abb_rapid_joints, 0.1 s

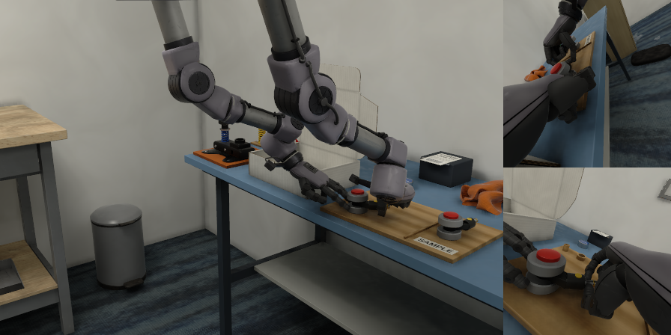R joints 17 -5 46 70 -29 -71, 533 -63 830, 20 41 -89, 88 31 35, 0, tips 14 37 106, 22 54 108, 5 45 63, -12 43 56, -28 40 51. L joints 6 -8 62 37 -49 -79, 425 89 796, 6 -7 -100, -53 84 -10, 0, tips 55 -91 68, 31 -145 95, 5 -40 64, -20 -143 100, -44 -122 85. Torso joints 677. Base. Camera -408 -967 1342, 49 82 -30, 86 -51 -1
T_ROB_R: MoveAbsJ [17.2,-5.2,46.2,69.5,-29.1,-70.5], vmax, fine, tool0;
T_ROB_R: g_MoveTo 0.0;
T_ROB_R: Set_thumb [13.5,37.3,106.4];
T_ROB_R: Set_index [21.6,54.4,108.2];
T_ROB_R: Set_middle [5.0,44.7,62.7];
T_ROB_R: Set_ring [-11.8,42.9,56.2];
T_ROB_R: Set_little [-27.7,40.0,51.1];
T_ROB_L: MoveAbsJ [6.2,-7.7,61.7,37.0,-49.1,-78.7], vmax, fine, tool0;
T_ROB_L: g_MoveTo 0.0;
T_ROB_L: Set_thumb [55.0,-91.0,67.8];
T_ROB_L: Set_index [30.5,-145.3,94.9];
T_ROB_L: Set_middle [5.0,-40.3,64.0];
T_ROB_L: Set_ring [-19.9,-142.6,99.7];
T_ROB_L: Set_little [-44.2,-121.6,85.1];
Set_torso [677.1];
Set_base [0.0,0.0,0.0];

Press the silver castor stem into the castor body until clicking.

T_ROB_R: MoveAbsJ [16.8,-5.5,45.9,69.8,-29.8,-71.0], vmax, fine, tool0;
T_ROB_R: Set_thumb [19.2,59.6,93.1];
T_ROB_R: Set_index [19.5,32.1,91.0];
T_ROB_R: Set_middle [5.0,44.7,62.6];
T_ROB_R: Set_ring [-11.8,42.8,56.3];
T_ROB_R: Set_little [-27.3,39.3,51.8];
T_ROB_L: MoveAbsJ [7.5,-8.9,60.4,33.4,-49.7,-76.2], vmax, fine, tool0;
T_ROB_L: Set_thumb [54.9,-90.8,67.9];
T_ROB_L: Set_index [31.5,-149.8,88.4];
T_ROB_L: Set_middle [5.0,-40.7,64.2];
T_ROB_L: Set_ring [-20.9,-150.0,90.7];
T_ROB_L: Set_little [-44.4,-121.6,85.1];
Set_base [0.0,0.1,0.0];
